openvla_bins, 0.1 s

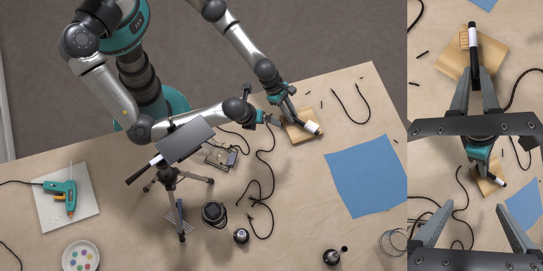R 200 -40 1544, 50 16 85, 86 7 -51, 80. L 315 -66 1680, 50 65 57, -59 74 -33, 16. Camera 1582, -5 -37 -93

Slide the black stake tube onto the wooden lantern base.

128 128 128 128 128 128 255 128 128 129 128 128 128 28
